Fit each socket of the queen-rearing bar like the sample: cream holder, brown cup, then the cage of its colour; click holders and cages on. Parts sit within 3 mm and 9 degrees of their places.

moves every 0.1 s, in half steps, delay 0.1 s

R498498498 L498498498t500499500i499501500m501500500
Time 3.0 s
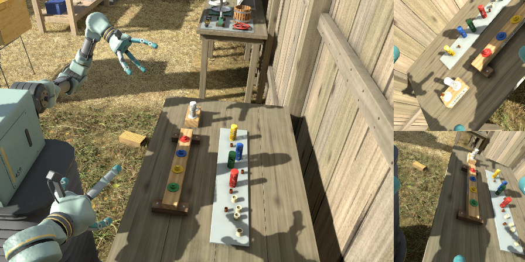C537 R446650387520535592596511475142t500418647i571541647m429541647e402684302 L456642551577549459449509415142t500582647i571459647m429459647e377675571

Lt500491500i492505500m508505500
Lt500488500i490506500m510506500
L500498498t500489500i490505500m510506500
Lt500492500i490505500m509505500
Lt500494500i490505500m510506500
Lt500495500i491506500m510505500
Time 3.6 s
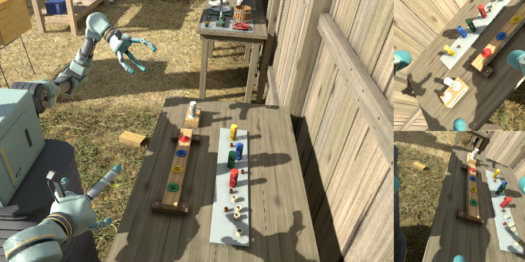C537 R446650386519535592596512475142t500418647i571541647m429541647e402684302 L456642551577549459449509415119t500568647i558466647m442466647e377675571

Lt500495500i491506500m510505500
Lt500493500i490506500m510506500
Lt500492500i490506500m510506500
Lt500491500i490506500m510506500
L496494496t500492500i490506500m510506500
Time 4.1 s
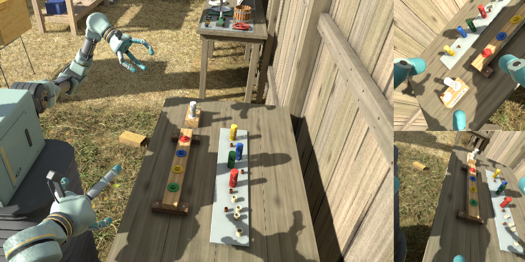C537 R446650386519535592596512475142t500418647i571541647m429541647e402684302 L456642551577549459449509415089t500558647i543475647m457475647e377675571

L494494496t500492500i489506500m510506500
Lt500491500i489506500m511506500
Lt500489500i489506500m511506500
Lt500488500i489506500m511507500
Lt500487500i495503500m505503500
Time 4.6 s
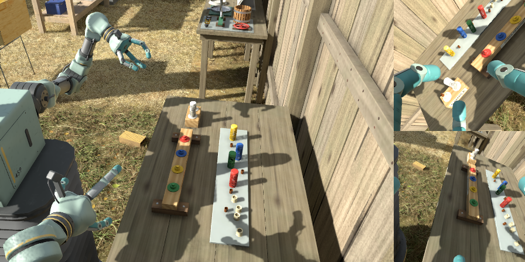C537 R446650386519535592596512475142t500418647i571541647m429541647e402684302 L456642550577549459449509415056t500543647i528484647m472484647e377674571

Lt500487499i495503499m505503499
Lt500490499i498501499m502501499
Lt500491497i485509494m515509494 B504500492
Lt500498500i499501500m501501500 B511501477
Lt500493498i492505497m508505497 B520502459
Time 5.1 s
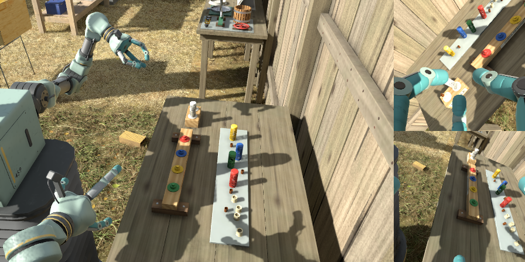C537 R445649386520535591596511475142t500418647i571541647m429541647e402684302 L456642550577549458448509415029t500525646i518490645m482490645e379674571

Lt500479491i479512486m521512486 B527502445
Lt500500501i501499501m499499501 B532502435
Lt500507504i512493505m489493505 B534502430
B533502431
Li508495503m492495503 B530501437
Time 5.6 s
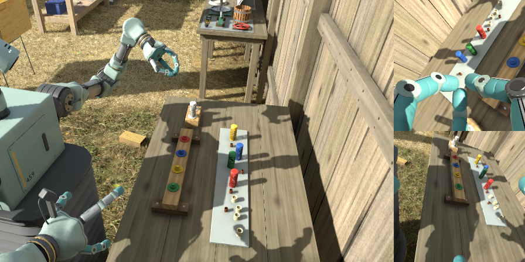C537 R450650369537535586589512456142t500418647i571541647m429541647e390684296 L492642528567549444432508427016t500519645i512493644m488493644e419674564

B525501448
B518501462
B509501480
hold
hold
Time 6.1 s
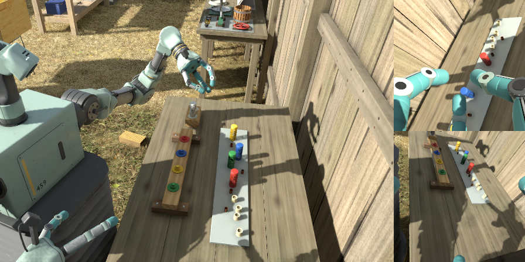C537 R449650354551535579581512442142t500418647i571541647m429541647e378684292 L518642503557549434421509439030t500523647i520489647m480488647e451675552

hold
hold
hold
hold
hold
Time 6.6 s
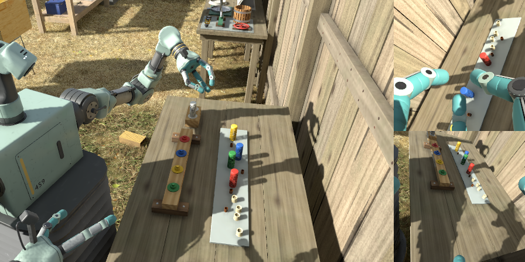C537 R449650355551535579581512442142t500418647i571541647m429541647e378684292 L517642504557549434421509439030t500523647i520489647m480488647e451674552

hold
hold
R496498500
hold
hold
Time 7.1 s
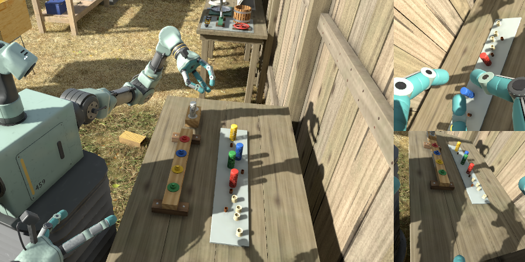C537 R449650355551535579581512442142t500418647i571541647m429541647e378684292 L517642504557549434421509439030t500523647i520489647m480488647e451674552

L499506486
L500518472
L504534450501494508500
L507548431503488518500
L512560415504482528500
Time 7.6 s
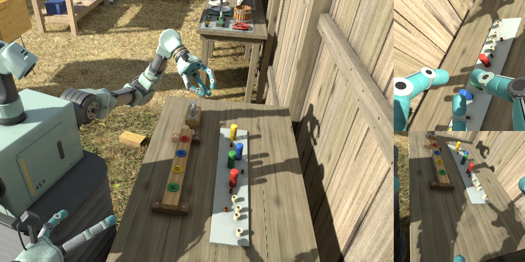C537 R449650355551535579581512442142t500418647i571541647m429541647e378684292 L517644502557549434421508439030t500523647i520489647m480488647e452676551

L513568405504478532500
L515572399504476534500
L515572399504476534500e539462491
L514566411504480530500e540452493
L510558423502482526500e536446493
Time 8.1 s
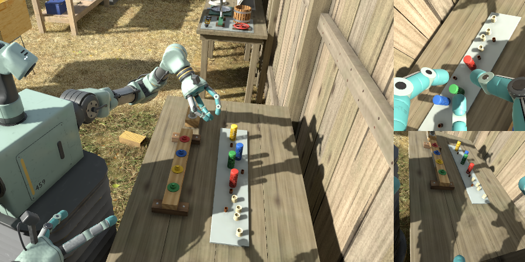C537 R449650355551535579581512442142t500418647i571541647m429541647e378683292 L521658484554562443430495429030t500523647i520489647m480488647e456672550

L509552433502484524500e530438500
L510550439502484522500
L512550441502484522500
L514552441502484522500
L516556439502484526500
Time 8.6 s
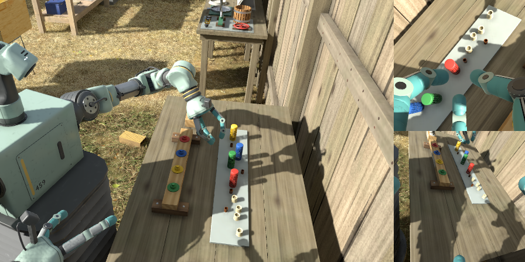C537 R449650355551535579581512442142t500418647i571541647m429541647e378684292 L524672467547574452443484419030t500523647i520489647m480488647e464662548

L517562437504482530500
L516556445504478532500
L513546457506478534500
L508528473504482526500
L503512488503490516500
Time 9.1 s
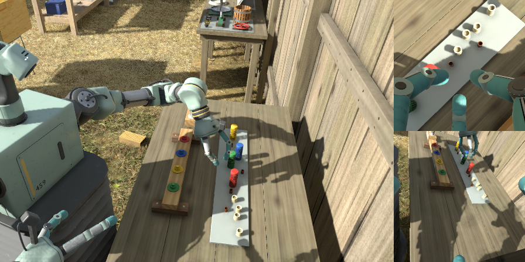C537 R449650355551535579581512442142t500418647i571541647m429541647e378684292 L527684456537584460459476412030t500523647i520489647m480488647e478668534

hold
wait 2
L498498500
hold
hold
L498500502
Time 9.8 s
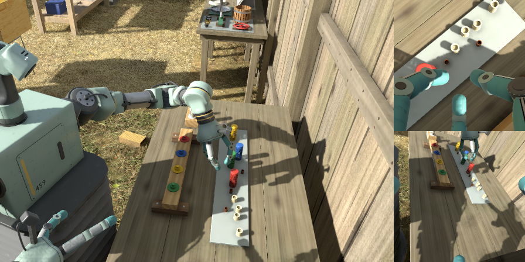C537 R449650355551535579581512442142t500418647i571541647m429541647e378684292 L528686454532587462465474410030t500523647i520489647m480488647e481669531

hold
hold
hold
L517500485511500509500
L536504467521500518500
L556516446530500526500
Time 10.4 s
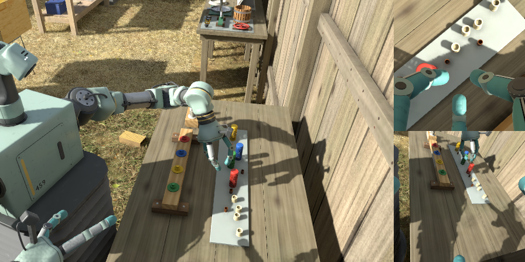C537 R449650355551535579581512442142t500418647i571541647m429541647e378684292 L529687453530588464465476410030t500523647i520489647m480488647e481668531

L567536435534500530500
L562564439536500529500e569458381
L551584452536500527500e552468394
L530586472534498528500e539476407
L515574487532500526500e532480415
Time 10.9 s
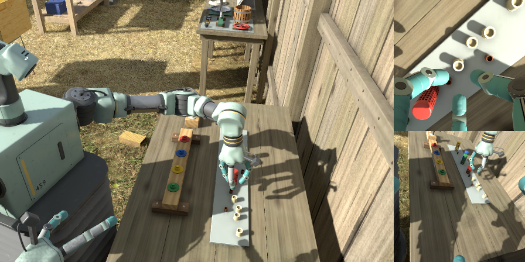C537 R449650354551535579581512442142t500418647i571541647m429541647e378683292 L541698442510599487469491405030t500523647i520489647m480488647e497661508

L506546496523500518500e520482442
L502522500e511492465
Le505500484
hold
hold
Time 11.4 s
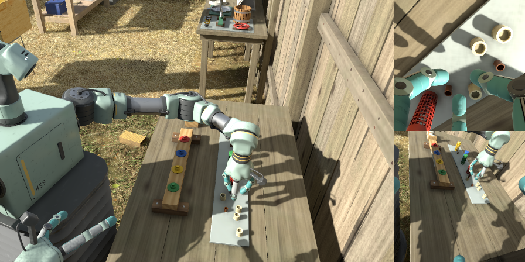C537 R449650355551535579581512442142t500418647i571541647m429541647e378684292 L542707442500600500469500405030t500523647i520489647m480488647e501658498

hold
L478498506500504500500
L459496509500508500500
L443496514500512498500
L441496514500514498500
L457498511
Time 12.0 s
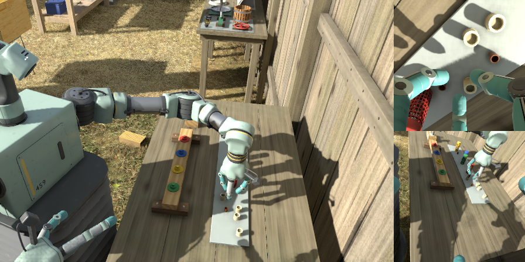C537 R449650355551535579581512442142t500418647i571541647m429541647e378683292 L538706442500600500466500406030t500523647i520489647m480488647e500659501

hold
L492498503500502502500
L498498500
hold
hold
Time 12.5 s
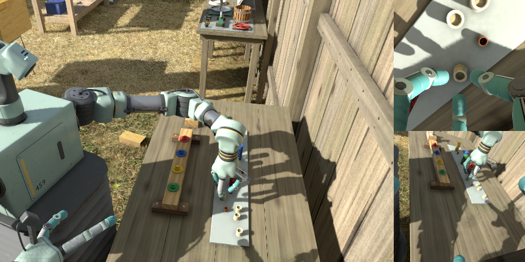C537 R449650355551535579581512442142t500418647i571541647m429541647e378683292 L532706444500600500462500408030t500523647i520489647m480488647e498659505

L496508502
L496520502
L498532502
L498532500t500495500i496502500m504502500
L498524500m504503500
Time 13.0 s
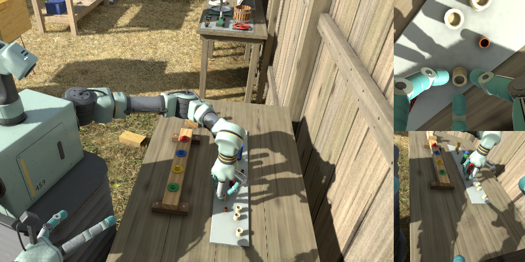C537 R449650355551535579581512442142t500418647i571541647m429541647e378683292 L532710444500600500461500408030t500523647i520489647m480488647e498660505

L498516500t500494500i496503500m504503500
Lt500494500i496503500m505503500
Lt500495500i496503500m505502500
Lt500494500i495502500m505503500
Lt500495498i494503497m506504497
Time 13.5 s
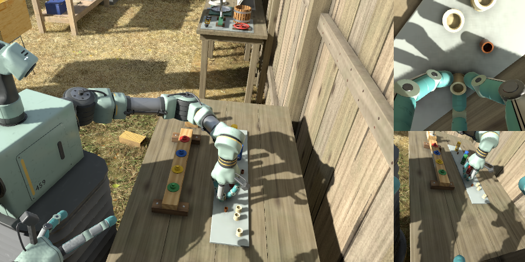C537 R449650355551535579581512442142t500418647i571541647m429541647e378683292 L532713444500600500461500408016t500515647i515492647m486492647e498663505

L498500502t500487492i483509489m516510489
L498500502t500480487i474515481m525515481
Lt500479487i473516480m527514480
hold
Lt500481488m527512481
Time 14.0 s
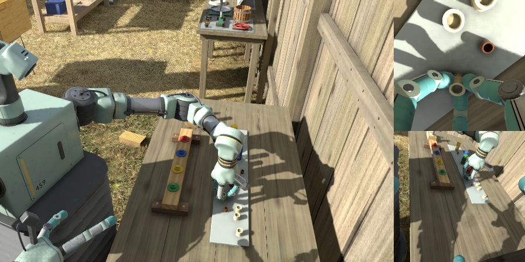C537 R449650355551535579581512442142t500418647i571541647m429541647e378683292 L532713444500600500461500408012t500512645i514492646m487494646e498663505

hold
L498496502t500481489
hold
hold
L496472502
L493444509
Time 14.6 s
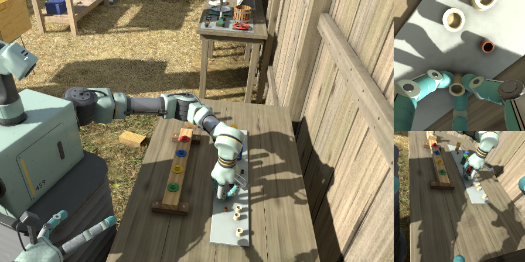C537 R449650355551535579581512442142t500418647i571541647m429541647e378683292 L532713444500600500461500408012t500512645i514492646m487494646e498663505

L478416526
L461404547t500482489i473516480m527511481
L441416572
L428434591
L419460604e447486600
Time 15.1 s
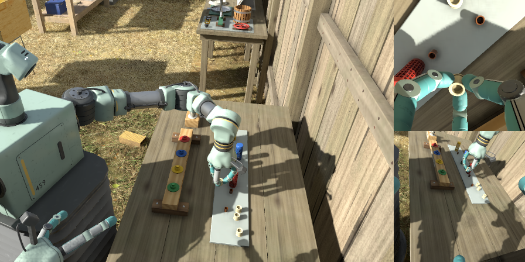C537 R449650355551535579581512442142t500418647i571541647m429541647e378683292 L527699450500600500461500408012t500512645i514493646m488494646e496654512

L416476608
L414488611
L412494611
L412496611
L414498607i472514480m527511482
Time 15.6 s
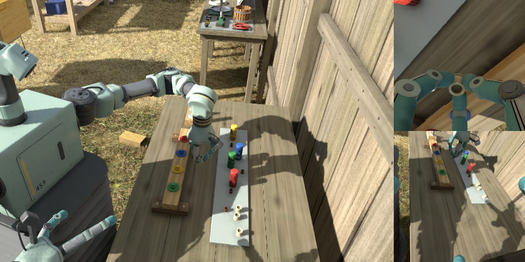C537 R449650355551535579581512442142t500418647i571541647m429541647e378684292 L511693472501600500461500408012t500512645i514493646m488493646e482651534

L423498594
L437498577
L459498547
L480498524
hold
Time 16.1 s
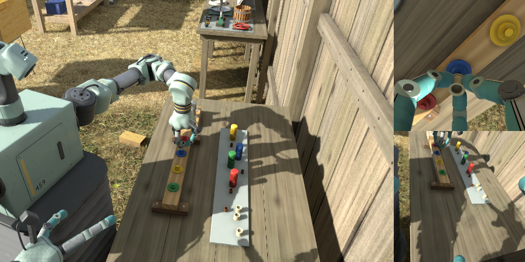C537 R449650355551535579581512442142t500418647i571541647m429541647e378684292 L496694490501600500462500408012t500512645i514492646m488493646e463647551

hold
Lt500482490m528510482
hold
L498502498
L498510496502500498500
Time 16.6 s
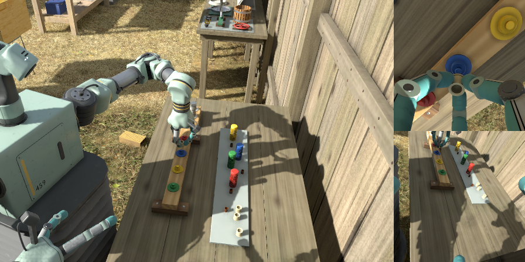C537 R449650355551535579581512442142t500418647i571541647m429541647e378684292 L495694491500600500461500408012t500511645i514492646m488493646e462646552

L500518494
L500522496
L498522498
L498520500
L496518502
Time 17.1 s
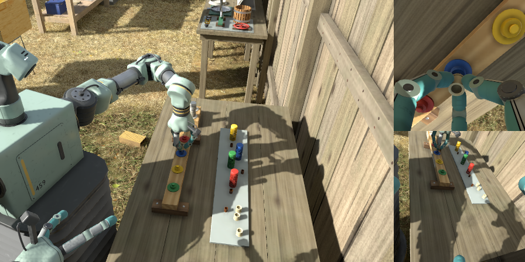C537 R449650355551535579581512442142t500418647i571541647m429541647e378684292 L495697490501600501461501408012t500511645i514492646m488493646e462647551

L498520502
L498522500
L498526500
L498526502t501484490i471515479m528510481
Lt500481488i473515481m525515481
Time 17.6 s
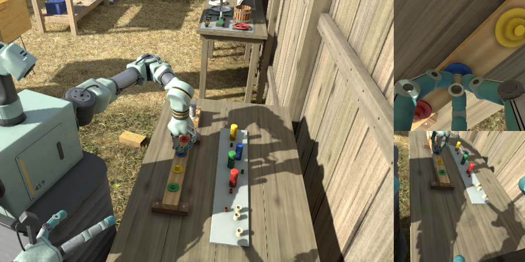C537 R448650355551535579581512442142t500418647i571541647m429541647e378684292 L495701490501600501462501408012t500511645i514492646m488493646e462647551

hold
hold
hold
L498504502
L498492502
L498490502
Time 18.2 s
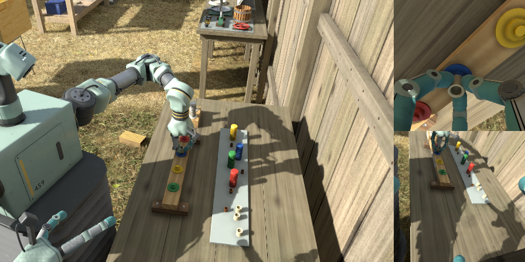C537 R448650354551535579581512442142t500418647i571541647m429541647e378684292 L495701490502600501461502408011t500511644i514492646m488494645e462648552

L498492502500500500500
hold
hold
hold
hold
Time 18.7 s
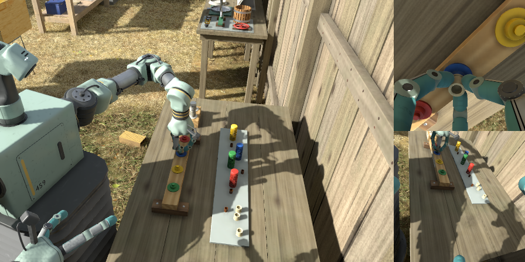C537 R449650355551535579581512442142t500418647i571541647m429541647e378684292 L495700490501600501461501408012t500511645i514493646m488494645e462647552

Lt500490495i485508492m514507492
L498496500t500499500i499500500m501500500
Lt500501500i501499500m499499500
L498498500t500502499i502499499m498499499
Lt500503499i502499499m497499499
Lt500506500i504498500m496497500
Lt500507501
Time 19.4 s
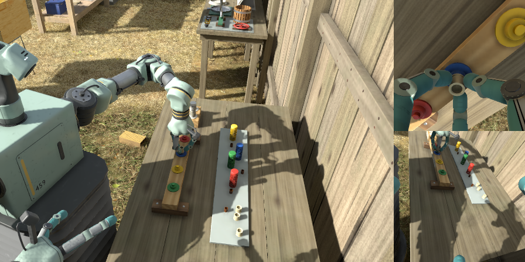C537 R449650355551535579581512442142t500418647i571541647m429541647e378684292 L495700490501600501461501408018t500515645i517491646m485493645e462647552

Li501498500m497497501
L500486496t500503501i501499500
L503466490t500502501i500499500
L518454467
L537458433
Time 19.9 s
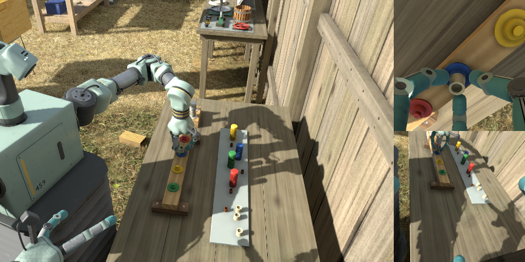C537 R449650355551535579581512442142t500418647i571541647m429541647e378684292 L496699489501600501461501408029t500522646i520489646m481489646e463647551

L555472400
L563484381
L565492377
L565494377500500500500
L563496379
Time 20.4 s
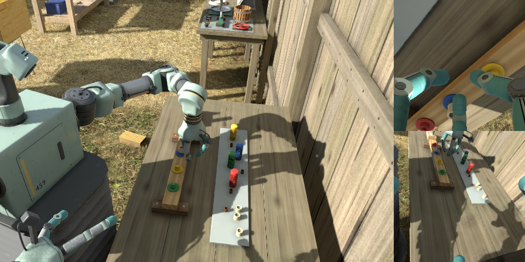C537 R449650355551535579581512442142t500418647i571541647m429541647e378684292 L506693471501600501461501408029t500523647i520489646m481489646e482652534

L563496379
L563498379e565490377
L565498379e557484376
L567498379498500500500e549488372
L565498379e541490371
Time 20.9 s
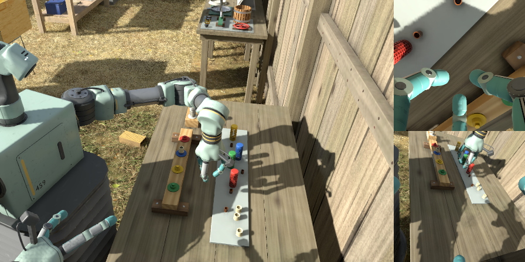C537 R449650355551535579581512442142t500418647i571541647m429541647e378684292 L519693448500600501461501408029t500523647i520489646m481489646e497651510

L565502379
L565508381
L564522383
L562538389
L549556408
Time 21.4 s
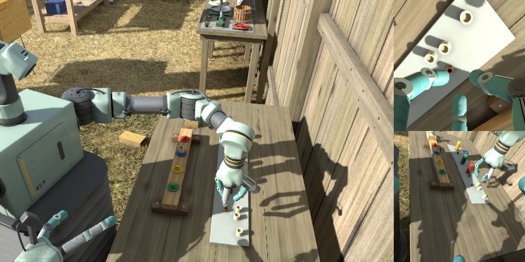C537 R449650355551535579581512442142t500418647i571541647m429541647e378683292 L533694423499600501461500408029t500523647i520489646m481489646e504649483

L534568437
L518560467
hold
L502514500
hold
